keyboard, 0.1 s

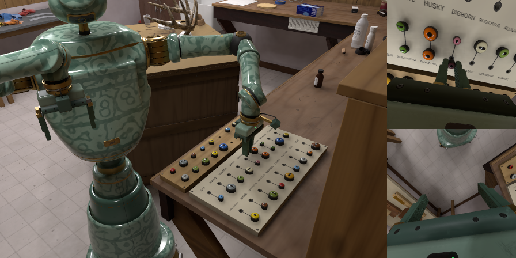R -355 462 733, 0 100 0, 89 0 45, 110. L 170 660 879, -1 100 0, -64 0 -77, 16. Base. Camera 699, -1 54 84, 100 3 0

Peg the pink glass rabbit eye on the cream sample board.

L> f1 x16
